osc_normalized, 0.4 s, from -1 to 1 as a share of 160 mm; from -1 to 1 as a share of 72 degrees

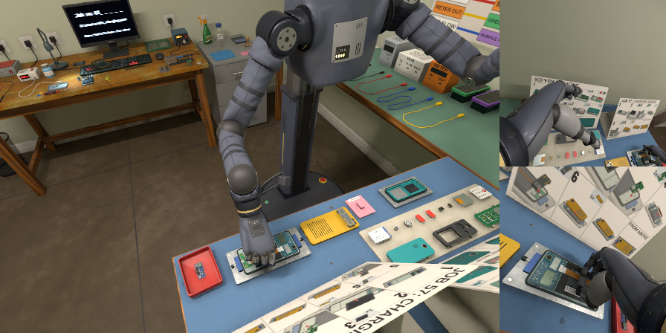R 481 -476 31, -3 2 -100, 99 -12 -3, 0, tips 18 38 106, 19 57 108, 6 43 74, -10 40 66, -21 39 60. L 608 79 398, 5 -83 -55, -99 -10 5, 96, tips 15 12 123, 21 -106 124, 4 -106 125, -13 -107 122, -28 -104 102. Base. Camera 793 -621 680, -68 26 -69, 41 91 -5

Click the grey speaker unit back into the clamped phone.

[0.002, 0.000, 0.081, 0.000, 0.000, 0.000, 0.99, 0.000, 0.000, 0.000, -0.002, -0.011, -0.007, 0.000, 0.000, 0.000, 0.000, 0.000, 0.000, 0.000, 0.000, 0.000, 0.000, 0.000, 0.000, 0.000, 0.000, 0.000, -1.00, 0.000, 0.000, 0.000, 0.000, 0.000, 0.000, 0.000, 0.000, 0.000, 0.000, 0.000, 0.000, 0.000, 0.000, 0.000, 0.000, 0.000, 0.000]
